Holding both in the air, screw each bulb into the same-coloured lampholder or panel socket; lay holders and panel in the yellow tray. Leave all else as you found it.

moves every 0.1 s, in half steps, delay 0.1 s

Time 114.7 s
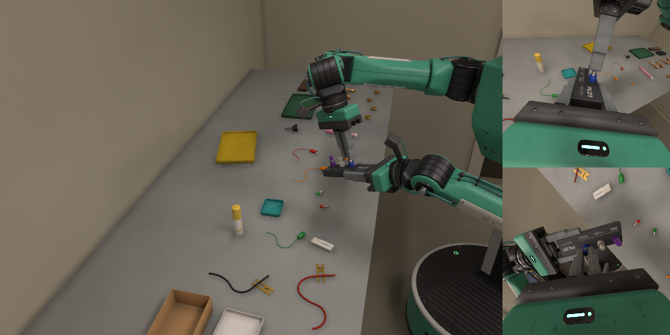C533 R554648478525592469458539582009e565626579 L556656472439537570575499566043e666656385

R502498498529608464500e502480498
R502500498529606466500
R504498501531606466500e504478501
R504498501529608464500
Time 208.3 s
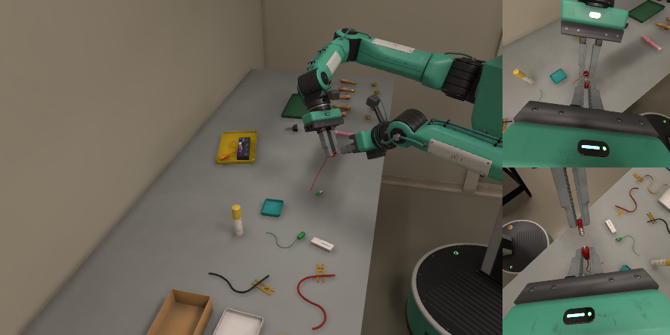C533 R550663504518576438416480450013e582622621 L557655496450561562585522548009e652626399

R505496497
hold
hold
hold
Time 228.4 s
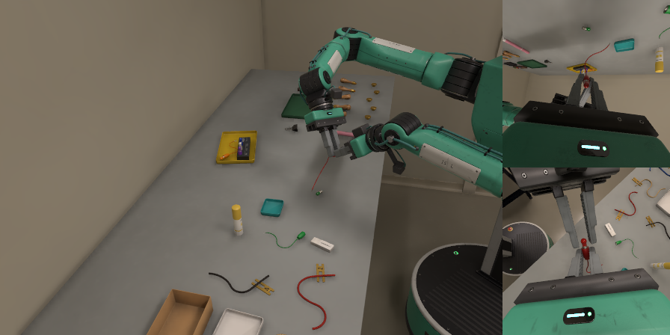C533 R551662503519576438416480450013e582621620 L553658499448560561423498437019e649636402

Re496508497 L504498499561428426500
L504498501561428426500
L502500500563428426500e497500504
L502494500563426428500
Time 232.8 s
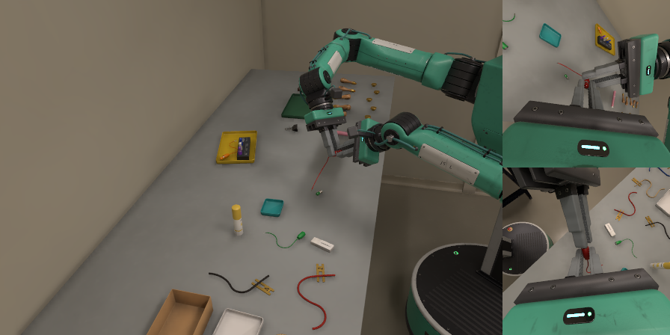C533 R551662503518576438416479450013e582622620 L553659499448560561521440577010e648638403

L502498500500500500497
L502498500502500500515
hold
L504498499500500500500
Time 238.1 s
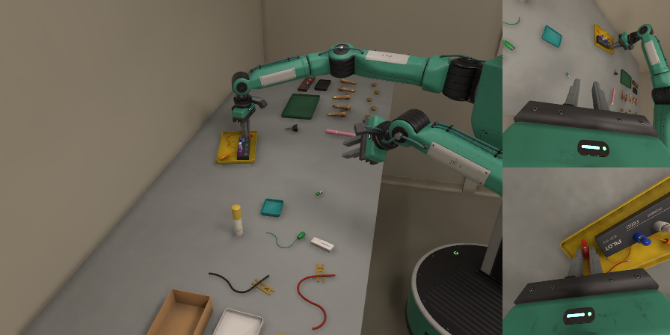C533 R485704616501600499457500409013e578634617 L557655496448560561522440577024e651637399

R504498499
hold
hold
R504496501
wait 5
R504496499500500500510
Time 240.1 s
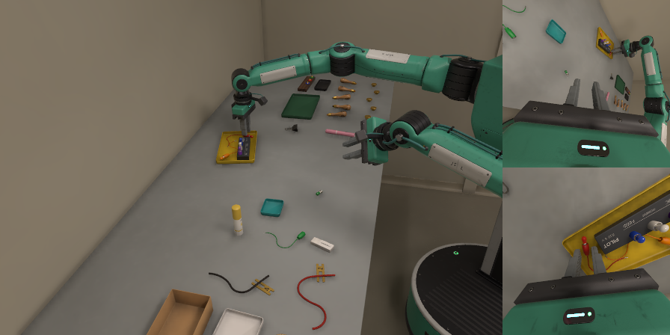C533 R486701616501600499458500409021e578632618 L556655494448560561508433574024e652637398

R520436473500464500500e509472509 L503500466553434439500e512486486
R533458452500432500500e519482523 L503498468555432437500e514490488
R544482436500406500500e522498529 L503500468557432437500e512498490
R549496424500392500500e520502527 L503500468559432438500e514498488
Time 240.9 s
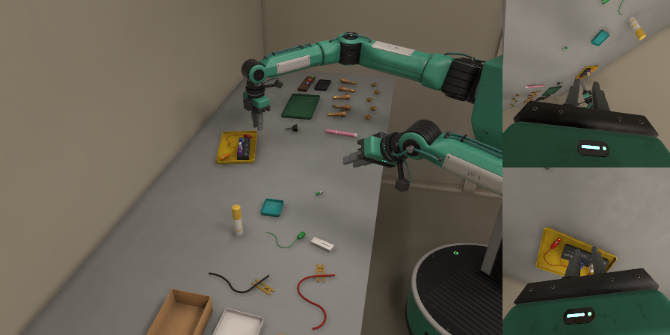C533 R499686595500600500559500420021e586628628 L556655480444560557417458464024e658635391

R552500421498386500500 L503498466559432440500
R552500419498386500500 L503500468559432440500
R552500419500386500500e491496491 L503502468561432442500e514496490
R552500421500386500500e490490486 L503500466561432442500e514492488
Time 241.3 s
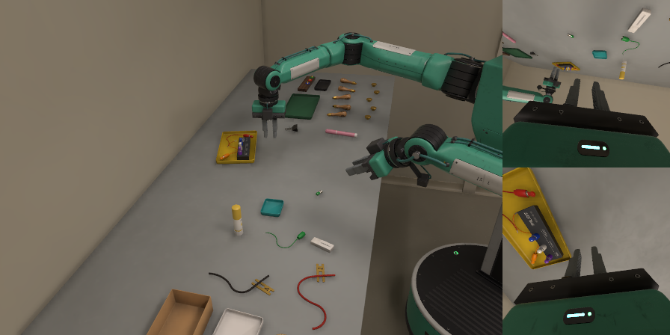C533 R509687578500600500600500491021e587629629 L556656473443561555441517421024e661634387

R552498421498386498500e486492482 L503498466561432442500e512492490
R552500421498386498500e485494480 L503498466563432444500e512494490
R552500421500386500500e483494477 L503498468563432444500e512494490
R552500421500386500500e482492473 L503500468563432444500e512490490
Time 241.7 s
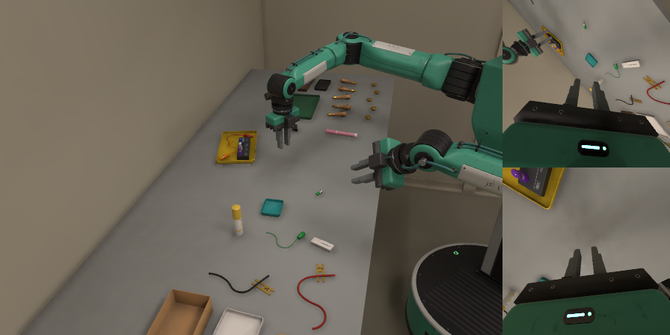C533 R520687561501600500573500568021e585627626 L556656466441561553501566425024e665631384

R552500421498386500500e478492471 L503500466563432444500e513488492
R552500421498386500500e477492466 L503500466564432445500e514492490
R552500421500386500500e475490462 L503498468564432445500e511490492
R552504421500394500500e474490456 L503498468564432447500e511488492
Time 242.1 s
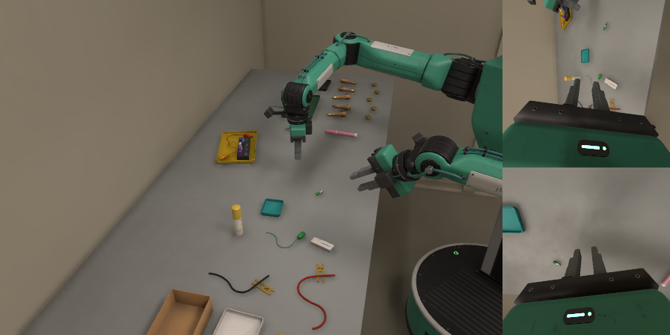C533 R530688544500600500498500600021e582625621 L556656459440561552558578476024e668629382

R552510421498404500500e472494454 L503500468564432447500e513488492
R549526424498432500500e473500452 L505500468562434450500e509490493
R544540432500460500500e471502449 L504498472557440454500e513486494
R534538448500484500500 L503498478543456466500
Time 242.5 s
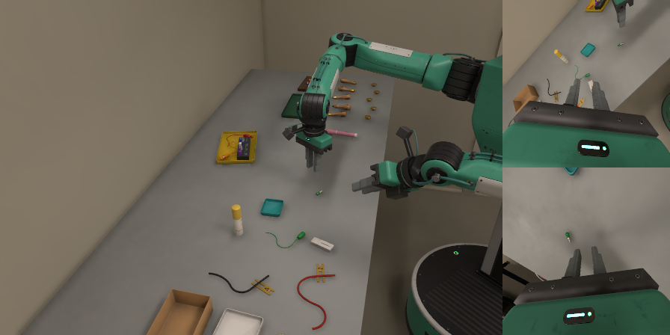C533 R540691527500600500436500577021e576624612 L556657453438561550579546541024e671625380

R523526467 L502498486527470478500
R512512484 L503498494514486490500
hold
hold
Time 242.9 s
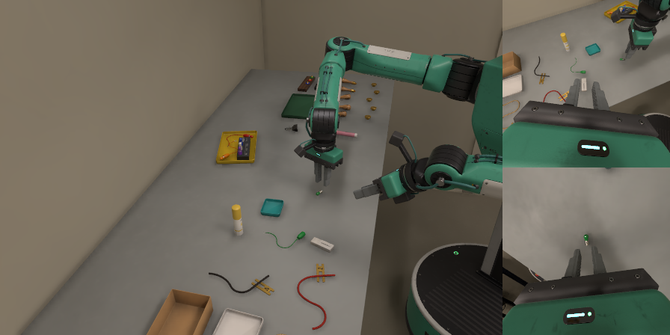C533 R545697519500600500431500572021e573625606 L556657449438561549572519567024e673623379

L502498500500500500500
hold
hold
R502498500
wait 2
R502504500500502500500
R500512502500504500500
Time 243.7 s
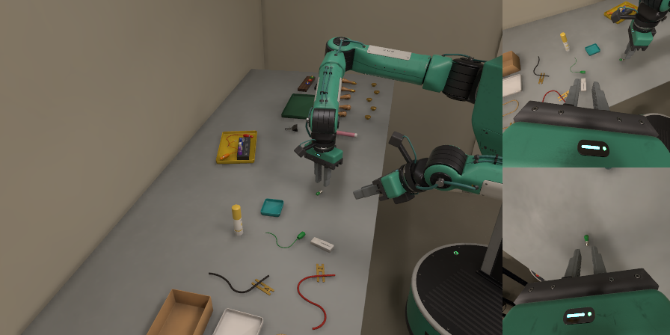C533 R545697519500600500431500572021e573625606 L556657449438561549572519567024e673624379

R500524502500508500500 L504498499
R500530502500510500500
R502532502500508500500
R502526500500506500500
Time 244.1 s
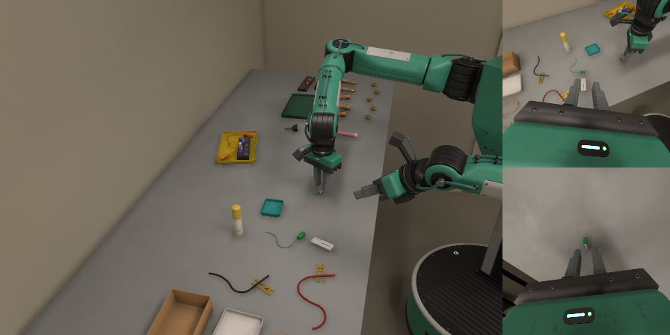C533 R544701520500600500434500575021e573627606 L556657449438561549572519567024e673624379

R502518500
R502508498
hold
hold
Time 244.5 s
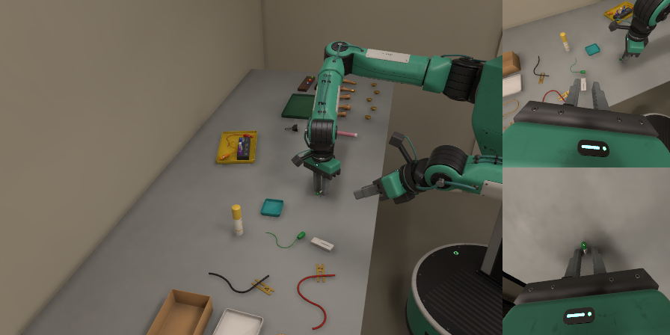C533 R544707520501600500437500578021e572629605 L556657449438561549572519567024e673624379

R502498500
hold
R502498500500500500479
hold
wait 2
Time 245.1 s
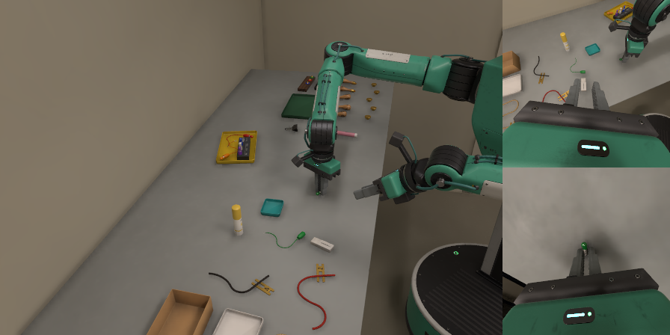C533 R544707520501600500437500578008e572629605 L556657449438561549572519567024e673624379

hold
hold
R502480500
R502462498500502502500e501482496
R503442490498516500500
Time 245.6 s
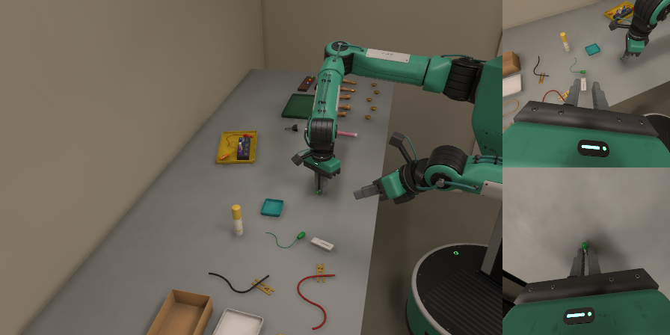C533 R544706520501600500437500578008e572628606 L556657449438561549572519567024e673624379

R505434482496536497500
R504442470493562493500
R504458458491586491500e492484475
R503470450492600487500e490486472 L502498500
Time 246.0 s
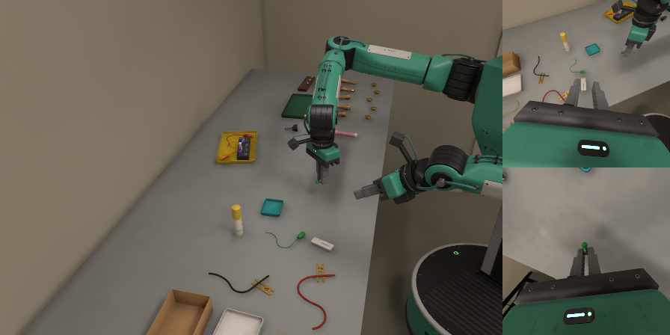C533 R544694516502600496458504591008e573624605 L556657449438561549572519567024e673624379

R503474448492604485500e490490472
R505474448492604483500e490490470
R505474450495604481500e490486468
R505474450497604477500
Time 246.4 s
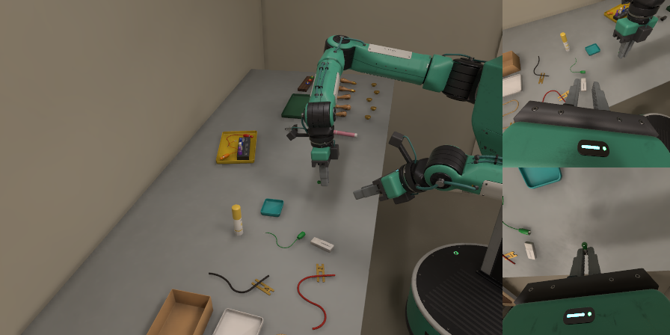C533 R545688506507599487531510594008e571621600 L556657449438561549572519567024e673624379

R505474450498604473500
R505474450498604471500e492492471
R503474450498602471500e494484471
R503474450501600468500e494482469
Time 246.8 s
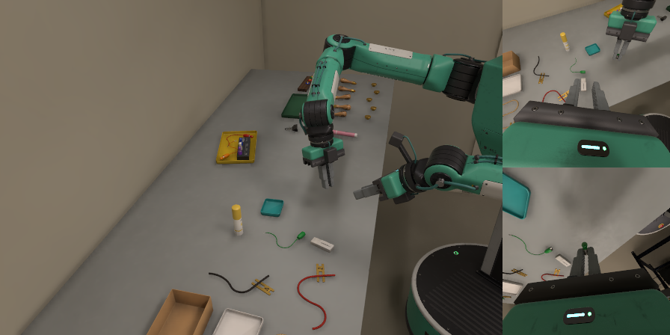C533 R545683494513596476592497538008e570619595 L556657449438561549572519567024e673624379

R505474448503600464500e493484465
R505474448503600462500e495486467
R505474450504598460500e495486467
R503472450506596458500e497484467
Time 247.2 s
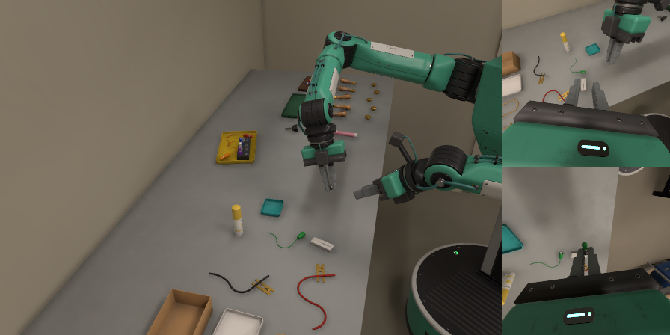C533 R545678484517593468594475476008e569615589 L556657449438561549572519567024e673624379

R503472450507596454500e497482465
R505474450509596453500e497484463
R505474450509594451500e497486463
R505474450509592449500e499482462
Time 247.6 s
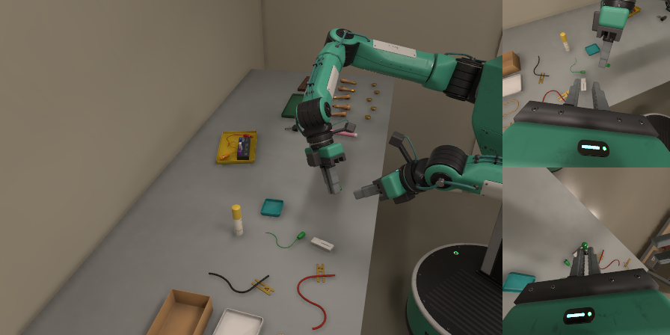C533 R546673474521589459544454423008e568611582 L556657449438561549572519567024e673624379

R503472452512590447500e499486464
R505472450512590443500e495500465
R507472451512584443500e492514471
R510472455511570451500e492516473
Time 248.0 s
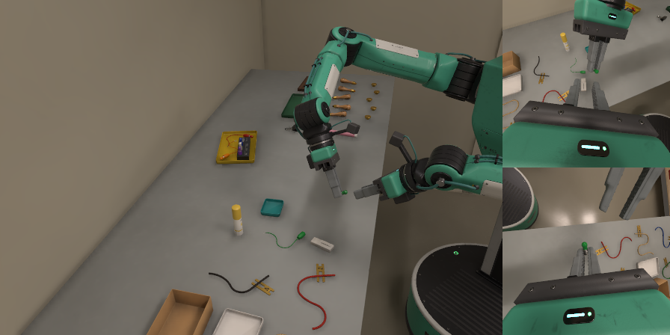C533 R546667462526582449460462417008e568608575 L556657449438561549572519567024e673624379

R516472460509552463500
R518476470505530479500
R516482484501512492500
R511490493
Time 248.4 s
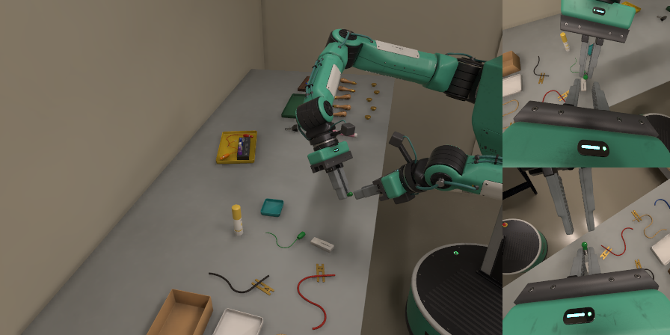C533 R549662455528579445428479433008e568608571 L556657449438561549572519567024e673623379

R504494499500500500500
hold
hold
L497500504
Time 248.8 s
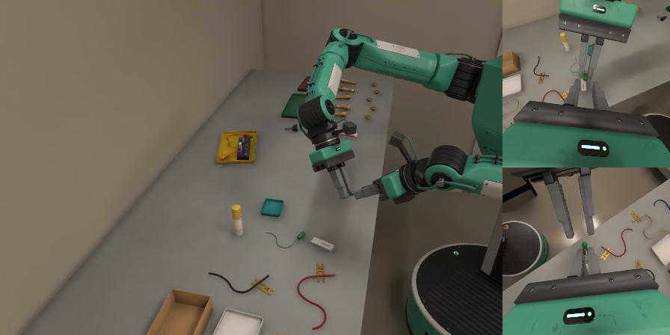C533 R549661454528579445428480434008e568608571 L556657449438561549572519567024e673623379

L493502507
L486506512498500500500
L484508514498498498500
L486508510
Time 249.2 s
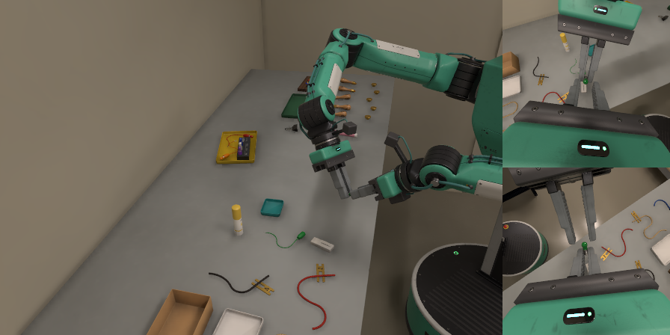C533 R549661454528579445428480434008e568608571 L554658451438561549572519567024e671624381

L493504507
hold
R504498499
hold
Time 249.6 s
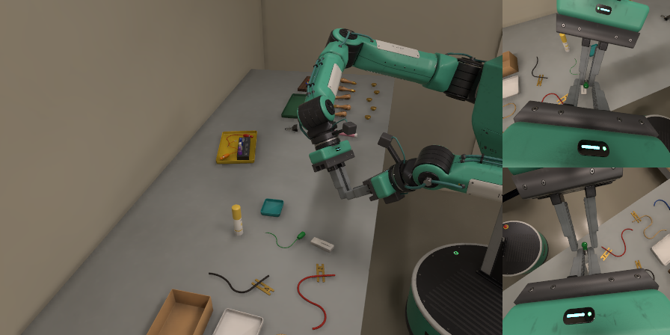C533 R549661454528579445428480434008e568608571 L552659452438562548571519567024e668624382

hold
L502498500500500500476
hold
hold
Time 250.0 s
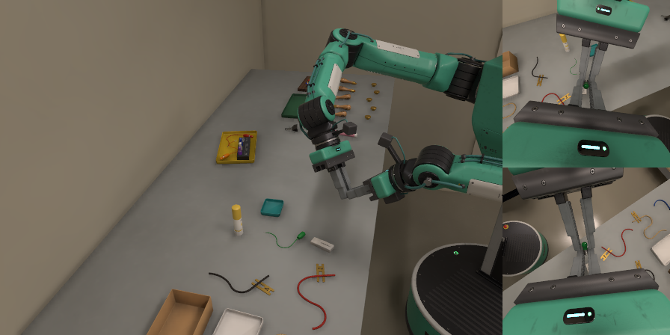C533 R549661454528579445428480434008e568608571 L552659452438562548571518567010e668624382

hold
hold
hold
R502498500500500500518
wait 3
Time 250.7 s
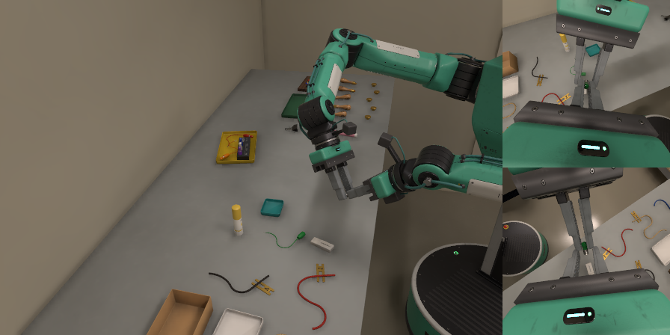C533 R549662454528579445428480434026e568608571 L552659452438562548571518567009e668624383

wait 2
R495504505 L513492494502500500500
R488512512501498504500 L522484487504498499500
R479524519502488512500 L527478482507496497500
R475532521503476521500 L524478485507496497500
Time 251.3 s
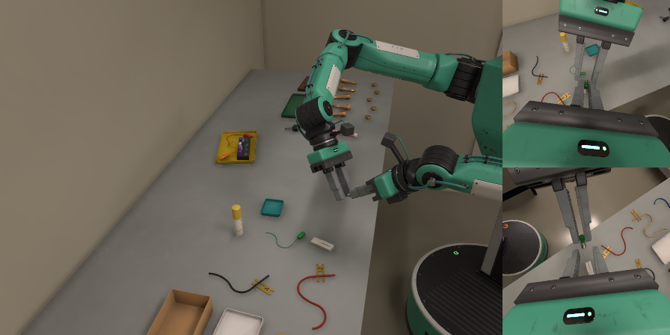C533 R548663455528579446429479433026e567608571 L554658451438562549571517568009e670624381

R477536519506462529500 L516486490
R480534513507452537500e499500467 L506494499500498498500
R484532510508444542500e499498462
R484530510510442540500e499502462 L504498501
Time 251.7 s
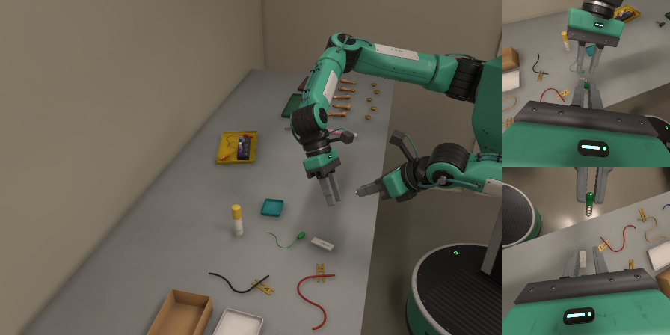C533 R543670459524586455453470417026e567610569 L557655449438561549570514570009e673623379

R484530510513440536500e498508459
R484530510513440534500e498506459
R484530510516438533500e500506458
R484530512518436529500e501506454
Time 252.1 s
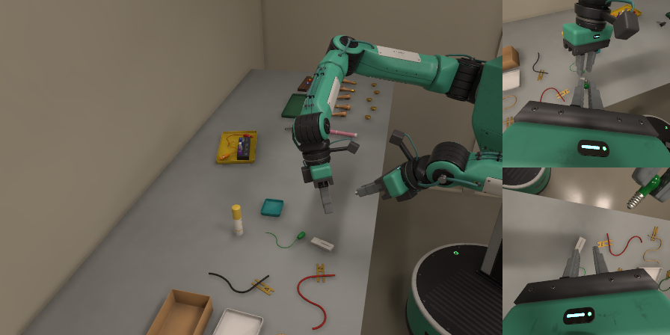C533 R539677461515594471501470404026e567611562 L557655449438562549570514570009e673623379

R484528510519436525500e501508452
R482528510519438523500e500512456
R480532513520440519500e501516462
R473536516518446515500e499520462
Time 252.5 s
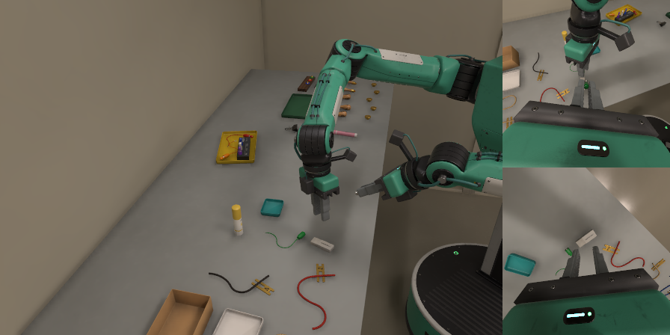C533 R535684463506599489549487414026e567612554 L557655449438562549570514570009e673623379

R461544521513462510500e498526471
R450548523507478505500
R454540522
R470526514
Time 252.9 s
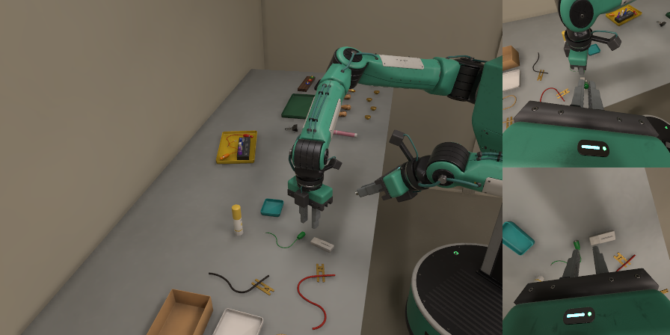C533 R526693467500600500572500431026e566616549 L557655449438562549570514570009e673623379

R487512506
hold
hold
hold
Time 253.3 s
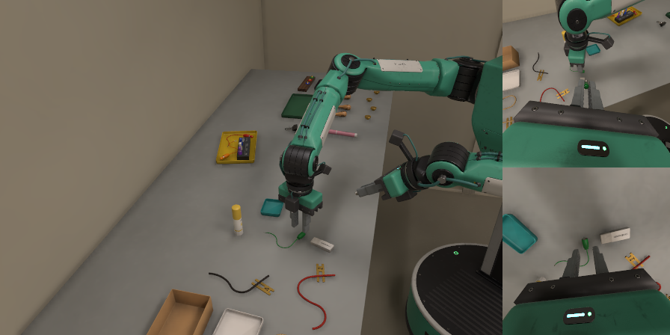C533 R522697469500600500573500432026e566620549 L557655449438562549570514570009e673623379

R502504502
R504512503
R503522505
R503528505
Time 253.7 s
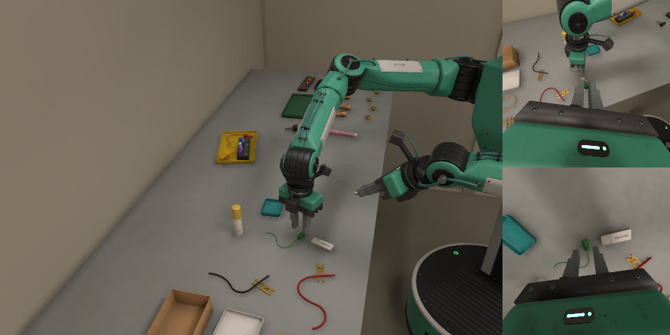C533 R522699469500600500573500431026e566620549 L557655449438562549570514570009e673623379

R504530503
R504526503
R502516502
R502508500
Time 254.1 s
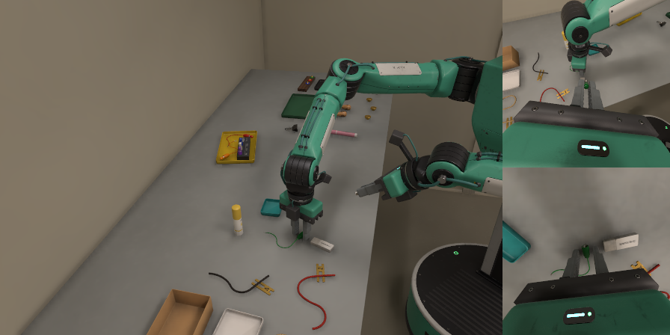C533 R522705470500600500573500431026e565624549 L557655449438562549570514570009e673623379

hold
hold
hold
R502498502500502500474
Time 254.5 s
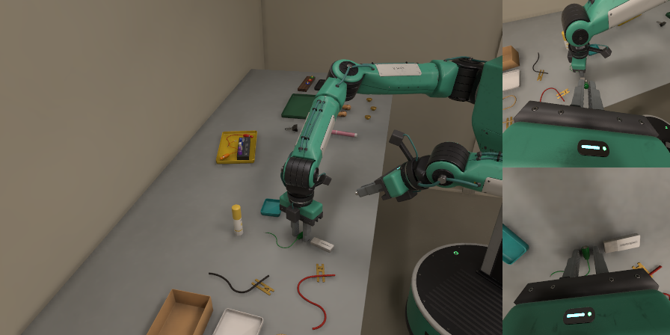C533 R522706470500600500573500431026e565624549 L557655449438562549570514570009e673623379

Re501500490
hold
hold
hold
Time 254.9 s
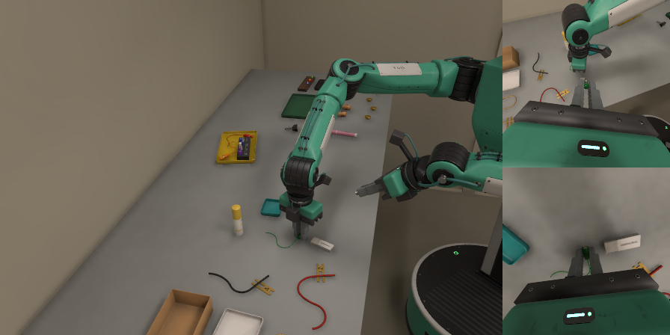C533 R522706470500600500572500431013e565624548 L557655449438562549570514570009e673623379

hold
R502480500
R502458500
R502420500
R504396501e510452501
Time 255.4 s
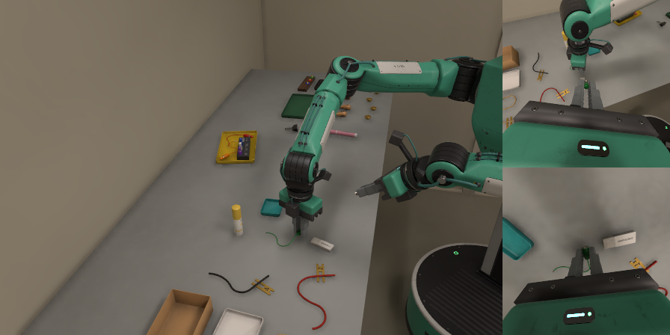C533 R522701470500600500572500431013e565622549 L557655449438562549570514570009e673623379

R506382499498504500500e510448499
R511388495496510497500e512454502
R517418492491526493500
R524446487486544488500
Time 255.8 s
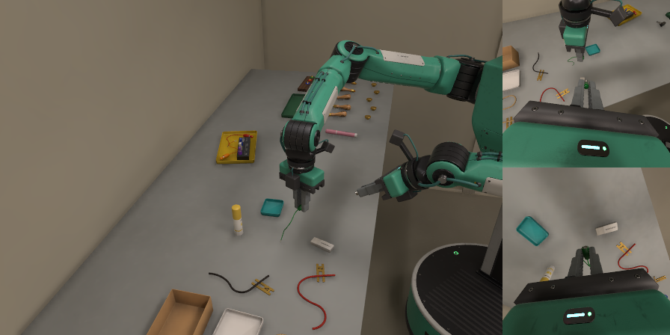C533 R523678469501600497568497427013e567611551 L557655449438562549570514570009e673623379

R530472486480556481500
R535480483479564479500e496502528
R537486483479566475500e498500530
R539486481482564471500
